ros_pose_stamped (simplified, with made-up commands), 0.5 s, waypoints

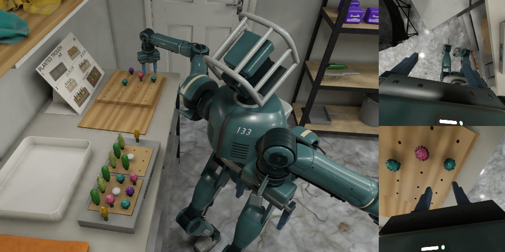R -104 -720 130, 0 -1 -100, -95 32 0, 50. L 320 260 352, 0 0 -100, 0 -100 0, 110. Base. Camera 727 416 960, -54 -53 -66, -71 70 2
right_pose: {position: {x: -0.1041, y: -0.7204, z: 0.1295}, orientation: {x: 0.584, y: -0.812, z: 0.004, w: 0.002}}
right_gripper: {position: 0.0499}
left_pose: {position: {x: 0.3198, y: 0.2598, z: 0.3515}, orientation: {x: 1.000, y: 0.000, z: 0.000, w: 0.001}}
left_gripper: {position: 0.1100}
base: {forward: 0.0000, left: 0.0000, turn_left: 0.000}

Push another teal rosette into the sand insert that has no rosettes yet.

right_pose: {position: {x: -0.1420, y: -0.7477, z: 0.1075}, orientation: {x: 0.554, y: -0.832, z: 0.003, w: 0.004}}
right_gripper: {position: 0.0490}
left_pose: {position: {x: 0.3195, y: 0.2595, z: 0.3518}, orientation: {x: 1.000, y: 0.000, z: 0.000, w: 0.000}}
base: {forward: -0.0005, left: 0.0004, turn_left: -0.001}
